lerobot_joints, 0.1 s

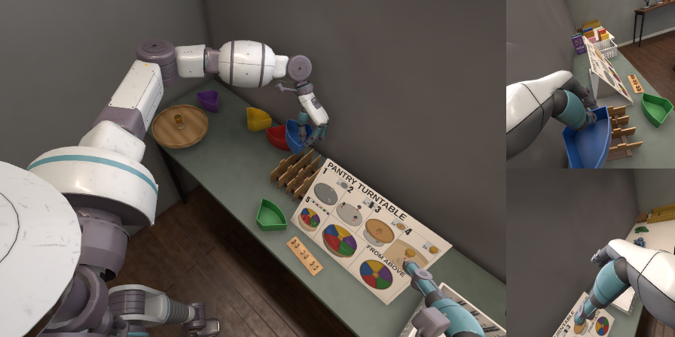R joints 73 38 -35 133 43 -93 113, 610 -45 586, 41 74 -54, 88 -48 1, 119, tips 21 -14 152, 30 130 154, 6 130 154. L joints 45 84 -43 91 122 -64 -43, 548 547 233, -17 -20 -96, -74 67 -1, 0, tips 21 -48 153, 35 -65 154, 8 -67 154. Torso joints 560. Base. Camera 303 -108 1024, 4 57 -82, 100 -9 -1
{"right_j1.pos": 72.7, "right_j2.pos": 37.7, "right_j3.pos": -34.5, "right_j4.pos": 133.1, "right_j5.pos": 43.0, "right_j6.pos": -93.0, "right_j7.pos": 112.9, "right_grip.pos": 100, "right_thumb_x.pos": 21.3, "right_thumb_y.pos": -13.6, "right_thumb_z.pos": 151.9, "right_index_x.pos": 29.9, "right_index_y.pos": 129.7, "right_index_z.pos": 153.6, "right_middle_x.pos": 5.8, "right_middle_y.pos": 130.3, "right_middle_z.pos": 154.5, "left_j1.pos": 45.0, "left_j2.pos": 84.4, "left_j3.pos": -42.6, "left_j4.pos": 91.0, "left_j5.pos": 121.8, "left_j6.pos": -64.3, "left_j7.pos": -42.8, "left_grip.pos": 0, "left_thumb_x.pos": 21.4, "left_thumb_y.pos": -48.1, "left_thumb_z.pos": 152.5, "left_index_x.pos": 34.8, "left_index_y.pos": -65.0, "left_index_z.pos": 154.0, "left_middle_x.pos": 7.9, "left_middle_y.pos": -66.7, "left_middle_z.pos": 153.8, "t1.pos": 560.3, "forward.pos": 0.0, "left.pos": 0.0, "turn_left.pos": 0.0}

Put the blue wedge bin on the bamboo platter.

{"right_j1.pos": 72.7, "right_j2.pos": 37.7, "right_j3.pos": -34.6, "right_j4.pos": 133.1, "right_j5.pos": 42.9, "right_j6.pos": -93.0, "right_j7.pos": 112.9, "right_grip.pos": 100, "right_thumb_x.pos": 21.2, "right_thumb_y.pos": -13.5, "right_thumb_z.pos": 151.9, "right_index_x.pos": 30.0, "right_index_y.pos": 129.5, "right_index_z.pos": 153.6, "right_middle_x.pos": 5.7, "right_middle_y.pos": 130.2, "right_middle_z.pos": 154.5, "left_j1.pos": 41.8, "left_j2.pos": 88.9, "left_j3.pos": -42.8, "left_j4.pos": 91.0, "left_j5.pos": 129.0, "left_j6.pos": -69.0, "left_j7.pos": -54.7, "left_grip.pos": 0, "left_thumb_x.pos": 24.7, "left_thumb_y.pos": -74.3, "left_thumb_z.pos": 141.3, "left_index_x.pos": 30.8, "left_index_y.pos": -51.8, "left_index_z.pos": 148.4, "left_middle_x.pos": 7.3, "left_middle_y.pos": -54.4, "left_middle_z.pos": 147.4, "t1.pos": 560.4, "forward.pos": 0.0, "left.pos": 0.1, "turn_left.pos": 0.0}
